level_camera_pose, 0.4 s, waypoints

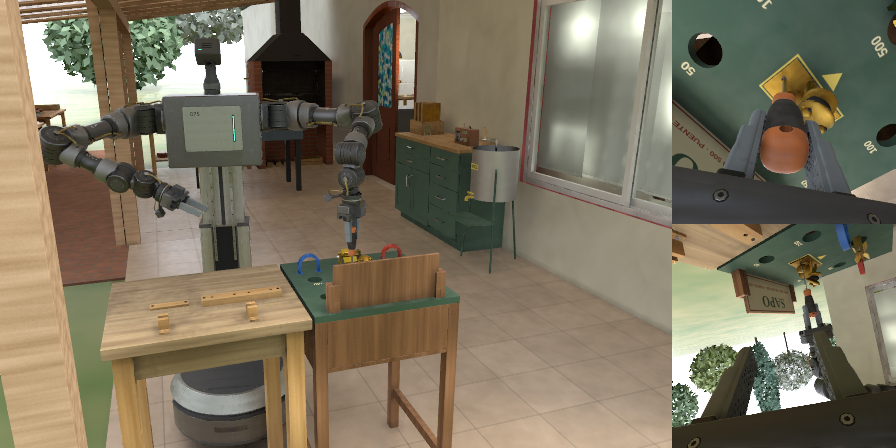R -461 474 1828, 90 42 -12, 14 0 99, 51. L 49 572 1827, 0 100 0, 56 0 83, 32. Base. Camera 747, 0 28 96, 100 1 0
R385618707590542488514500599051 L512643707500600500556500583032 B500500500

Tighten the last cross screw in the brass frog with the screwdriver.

R385619707590542488514500599051 L512644707500600501600500505000
